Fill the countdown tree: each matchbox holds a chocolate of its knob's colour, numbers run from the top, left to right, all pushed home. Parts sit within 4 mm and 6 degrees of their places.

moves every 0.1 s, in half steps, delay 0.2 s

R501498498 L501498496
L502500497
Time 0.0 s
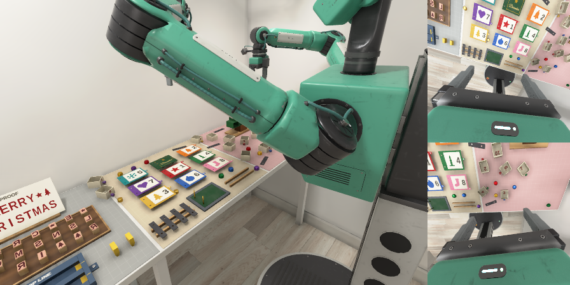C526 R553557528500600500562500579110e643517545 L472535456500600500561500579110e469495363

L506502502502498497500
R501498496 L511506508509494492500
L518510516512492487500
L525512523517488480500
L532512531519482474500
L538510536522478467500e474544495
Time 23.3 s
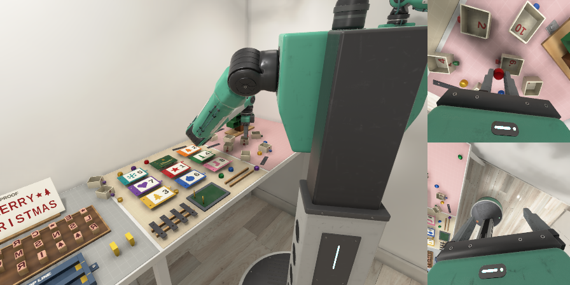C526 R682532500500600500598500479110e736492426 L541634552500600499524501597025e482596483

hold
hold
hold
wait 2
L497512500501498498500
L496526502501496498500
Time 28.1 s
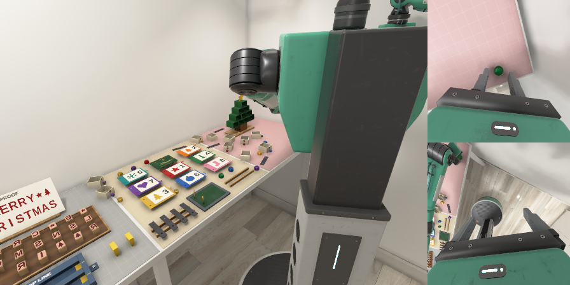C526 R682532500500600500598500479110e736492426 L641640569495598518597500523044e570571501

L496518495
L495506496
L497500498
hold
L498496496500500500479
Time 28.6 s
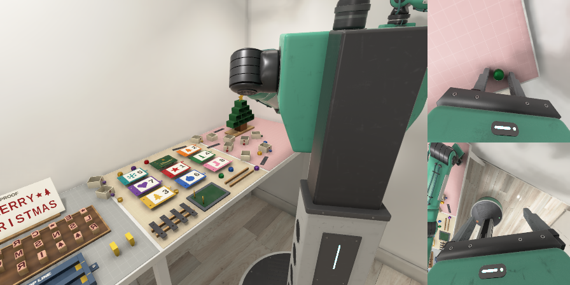C526 R682532500500600500598500479110e736492426 L641647570495598519597500523044e575570499

hold
hold
hold
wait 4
L492496494
hold
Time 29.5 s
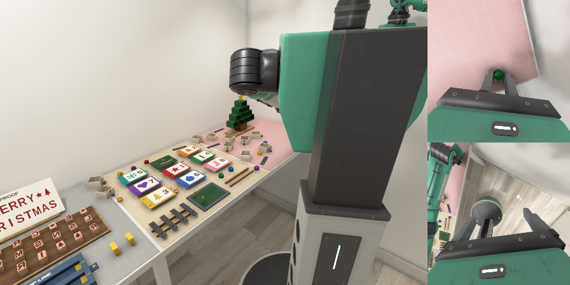C526 R682532500500600500598500479110e736492426 L641647570495598519597500523025e576570498

hold
hold
hold
L497478498
L494456498
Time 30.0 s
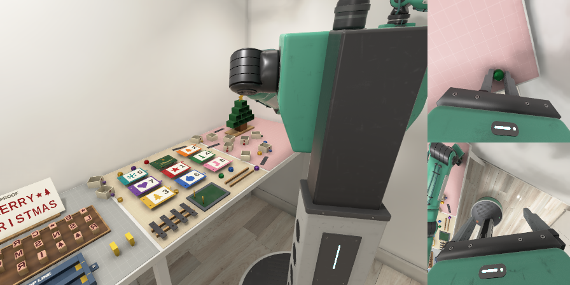C526 R682532500500600500598500479110e736492426 L640646569495598519597500523025e574571499

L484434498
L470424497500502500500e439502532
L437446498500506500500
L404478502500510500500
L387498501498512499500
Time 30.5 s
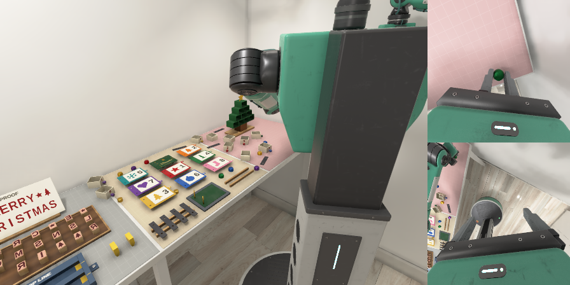C526 R682532500500600500598500479110e736492426 L634632569496598519598500521025e558574506

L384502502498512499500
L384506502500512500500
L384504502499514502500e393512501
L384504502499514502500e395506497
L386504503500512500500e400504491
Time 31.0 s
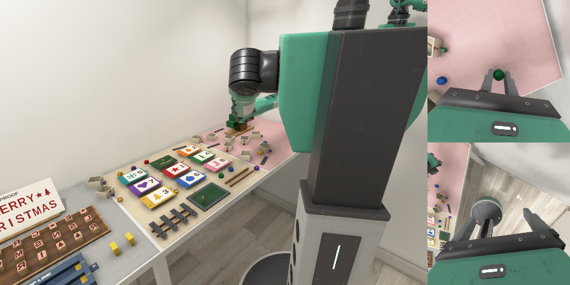C526 R682532500500600500598500479110e736492426 L603632570498598519600500509025e526582507

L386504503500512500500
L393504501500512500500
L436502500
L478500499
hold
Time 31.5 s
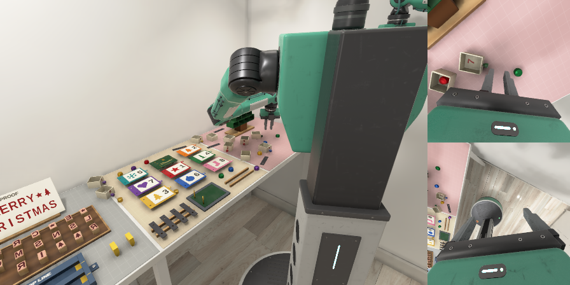C526 R681532500500600500598500479110e736492426 L576634571501598520600500499023e501583503

L501498498500500500521
L513498499496500499500
L528502499490500500500
L554506500484502501500
L579510501477502501500
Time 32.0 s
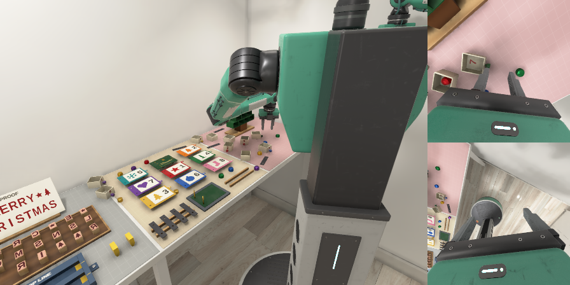C526 R682532500500600500598500479110e736492426 L578634572501598517600500498044e502583504

L574506500477502501500
L553504499484502501500
L523500499493500500500
L504498498
hold
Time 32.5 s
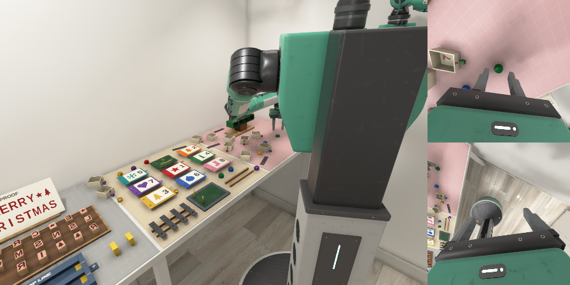C526 R682532500500600500598500479110e736492426 L595636572500600500600500497044e524580509

hold
hold
hold
L500498500
L500500500
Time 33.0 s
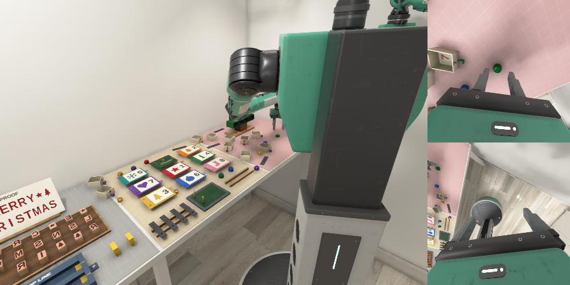C526 R682532500500600500598500479110e736492426 L595636572500600500600500497044e525580509

L500500500
hold
hold
L493506492
L491518486
L493534490
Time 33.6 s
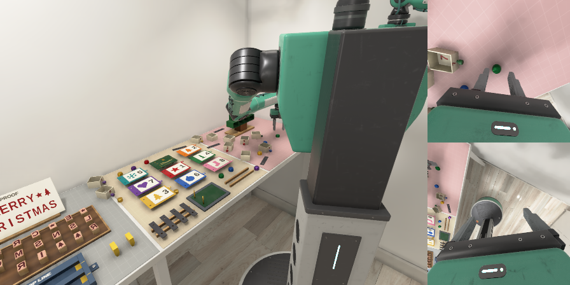C526 R682532500500600500598500479110e736492426 L595636572500600500600500497044e526580509

L496540495
L498534496
L498520499
L498508499500502500500
hold
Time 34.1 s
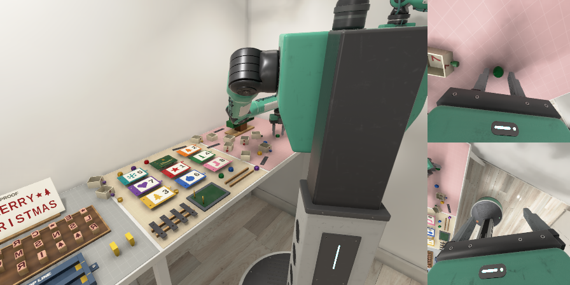C526 R682532500500600500598500479110e736492426 L594645571500600500600500497044e526583507

hold
L498496499500500500479
hold
L498498499
hold
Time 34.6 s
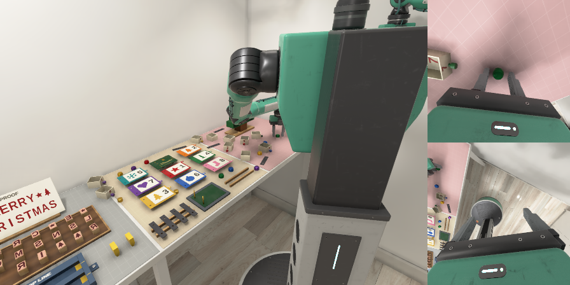C526 R682532500500600500598500479110e736492426 L594646571500600500600500496029e526584506

hold
hold
L498484499
L496468499
L493442500e485480514
L486428499e478476516
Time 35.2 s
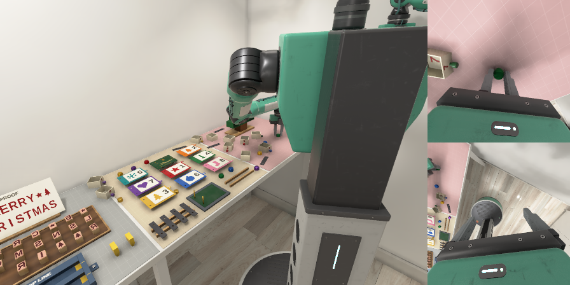C526 R682532500500600500598500479110e736492426 L594644571500600500600500496025e526583507

L460444500e461484509
L430472501
L409494502500502500500
L402506502500504500500
L403510501500504500500
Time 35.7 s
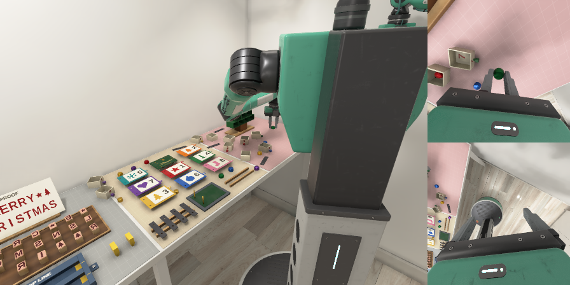C526 R682532500500600500598500479110e736492426 L584632571500600500600500496025e516580509

L412508502500504500500
L434508501
L458504499498502499500
L481500499
hold
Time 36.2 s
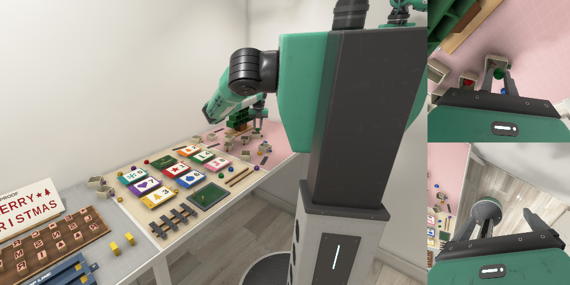C526 R682532500500600500598500479110e736492426 L562635572500600500600500493025e498581504

L498498499
hold
L498500499
L499512502502498501500
L500524503502496501500
L500536500
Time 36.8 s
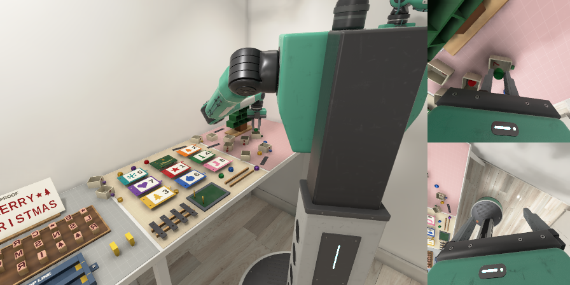C526 R682532500500600500598500479110e736492426 L560636573500600500600500493025e496581503

L500544500e513506499
L498536499
L498520499500500500504
hold
hold
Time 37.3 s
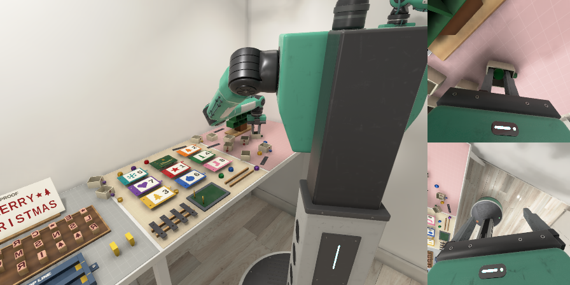C526 R682532500500600500598500479110e736492426 L560645573500600500600500494025e498583503

L498498499
hold
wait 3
L498482499
L500466497
L500444497
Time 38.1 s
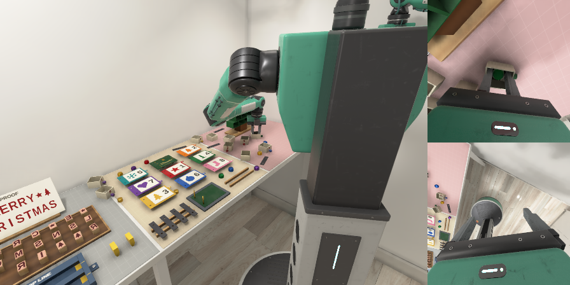C526 R682532500500600500598500479110e736492426 L560645573499600500600501494029e499583503

L502432494
L506444482501506498500
L509470467500516500515
L514494453498524499500
L519508444498532499500
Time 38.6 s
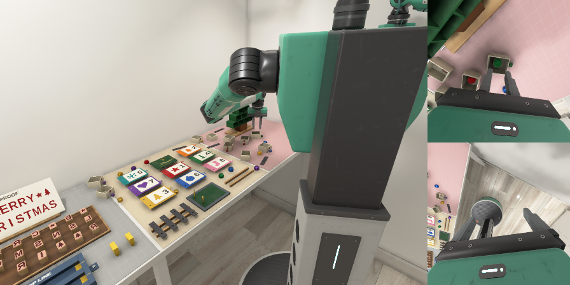C526 R682532500500600500598500479110e736492426 L562631569500600500599500489029e494580503

L519514440500534500500
L519512440500534500500
L520512443500534500500
L517512446498532499500
L512508459498524499500
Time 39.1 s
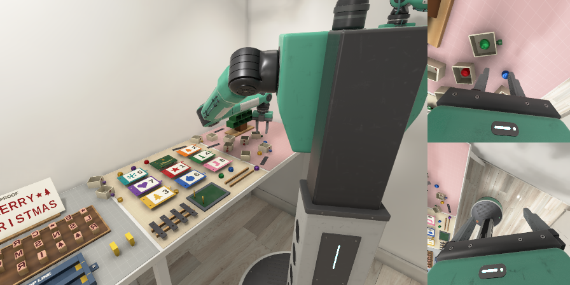C526 R682532500500600500598500479110e736492426 L567635554500600501591500459044e490583499

L507506473500514500500
L502502487500506500500
hold
hold
L500498500500500500500
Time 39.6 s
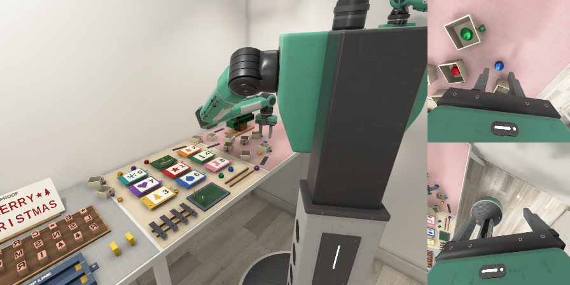C526 R682532500500600500598500479110e736492426 L569636548500600500585500447044e489584498

L501500498
L503510500
L504522501
L502534501
L498540499
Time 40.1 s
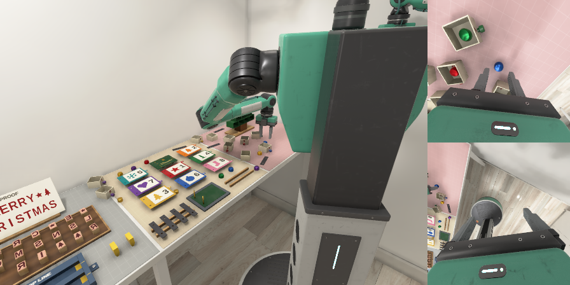C526 R682532500500600500598500479110e736492426 L570638548500600500585500447044e490585498

L498532499e506504499
L500520497
L498508499
hold
hold
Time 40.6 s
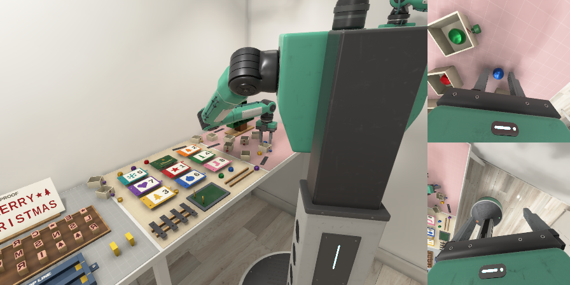C526 R682532500500600500598500479110e736492426 L570646548500600500585500448044e491587497

L500498497500500500479
hold
hold
hold
hold
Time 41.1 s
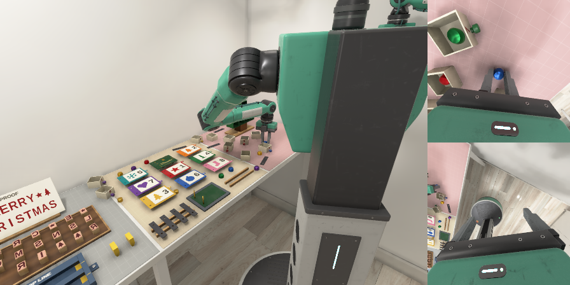C526 R682532500500600500598500479110e736492426 L570646548500600500585500448025e491587497

hold
L498484499
L498468499
L498444496
L497430488500502500500
L489446467500512500500
L483476443500522500500
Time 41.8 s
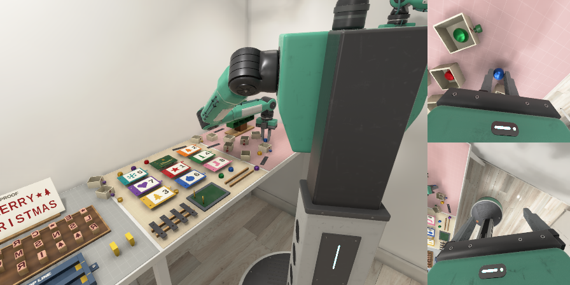C526 R682532500500600500598500479110e736492426 L570640548500600500585500447025e490585498

L479498427500526500500
L479508427500528500500
L484510444498522499500
L492506464498514499500
L496502482499508502500
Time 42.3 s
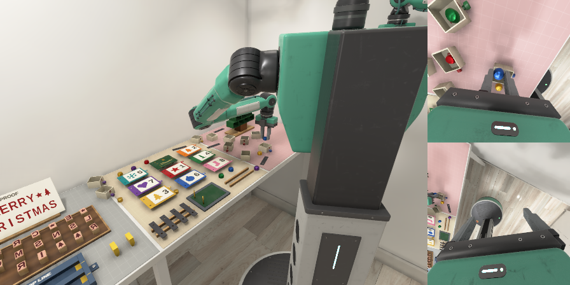C526 R682532500500600500598500479110e736492426 L566634533500600501573500432025e481584494

hold
hold
hold
L500512500500498500500
L503526500500496500500
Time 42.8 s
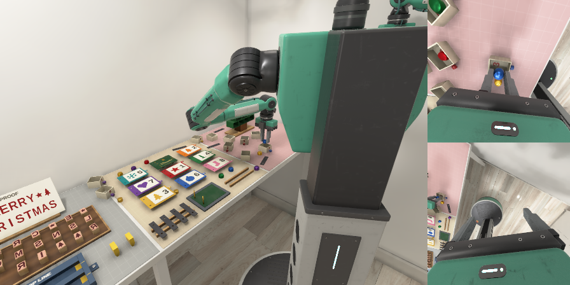C526 R682532500500600500598500479110e736492426 L565635529500600500568500427025e479584493

L501540498
L498544499501498498500
L498536499
L498522499500500500504
hold
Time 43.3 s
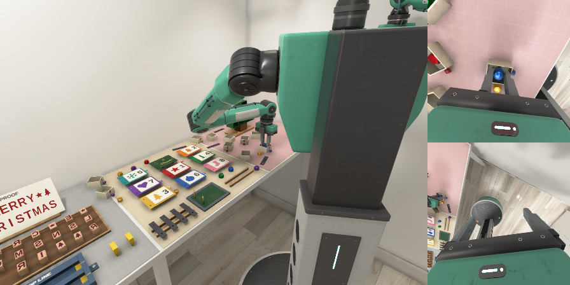C526 R682532500500600500598500479110e736492426 L565644529500600500570500429025e480587490

hold
hold
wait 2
L498482499
L500462497
L496438495e489476515
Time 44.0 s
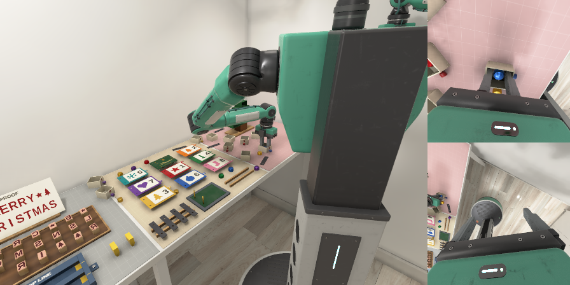C526 R682532500500600500598500479110e736492426 L565645529500600500570500429029e480587490

L487424488501502498515
L465446467501512498500
L441478445502522497500
L425498430504528495500
L421504425505528494500
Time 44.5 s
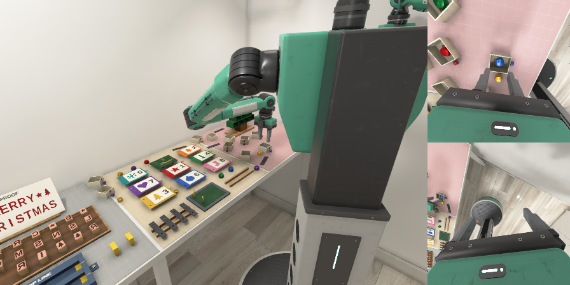C526 R682532500500600500598500479110e736492426 L560631524501600501566500424044e470580489

L420506424502528494500
L421506425502530494500
L421506425502530494500
L422506423502530494500
L421506425502530494500
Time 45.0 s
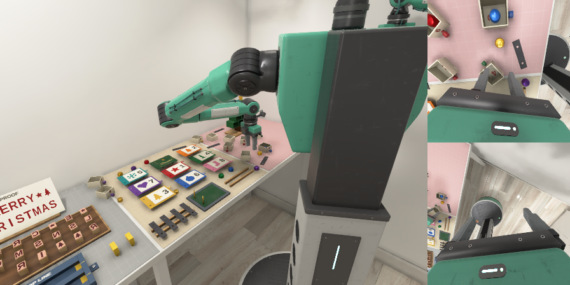C526 R681532500500600500598500479110e736492426 L539633504507600504543500410044e444567470

L421506425502530494500
L422504423500528493500
L422504423500528493500
L423506426500528493500
L429504428499528494500
